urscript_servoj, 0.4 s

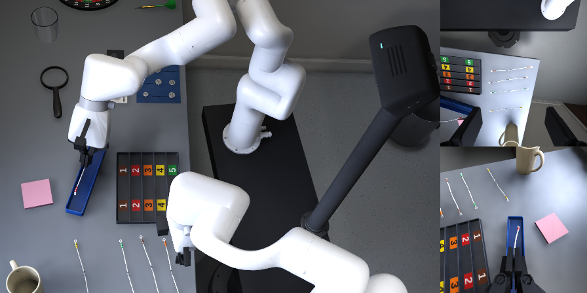R joints 53 -2 -46 124 41 47 -87, 557 -185 132, 22 53 -82, 92 -38 -1, 2. L joints 52 -21 -15 112 -5 89 -142, 370 130 271, 0 0 -100, 0 100 0, 89. Camera 553 624 1612, -21 -46 -86, -97 19 13
servoj([0.9288, -0.0419, -0.8091, 2.1691, 0.7124, 0.8179, -1.5113]) # right
rq_move(248) # right
servoj([0.9113, -0.3688, -0.2626, 1.9515, -0.0942, 1.5474, -2.4740]) # left
rq_move(0) # left

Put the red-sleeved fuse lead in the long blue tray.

servoj([0.9249, -0.0104, -0.8126, 2.1617, 0.7447, 0.8110, -1.5323]) # right
rq_move(254) # right
